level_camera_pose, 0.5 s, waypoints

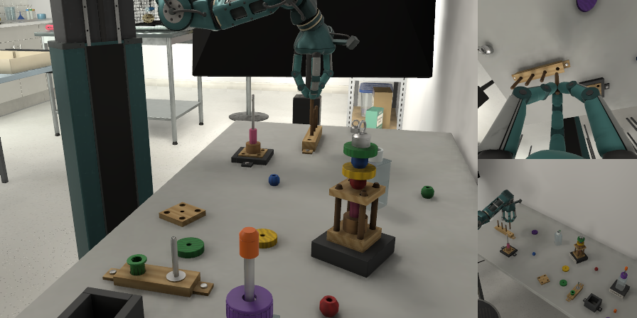R 173 227 1139, 0 100 0, -87 0 -49, 4, tips 0 -10 152, 9 5 152, -9 5 152. Base. Camera 372, 0 33 94, 100 1 0
R543557535500600500413500451004t500500500i500500500m500500500 B500500500

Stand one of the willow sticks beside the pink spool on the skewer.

R529551515500600501402500481000t500508496i489493493m511493493
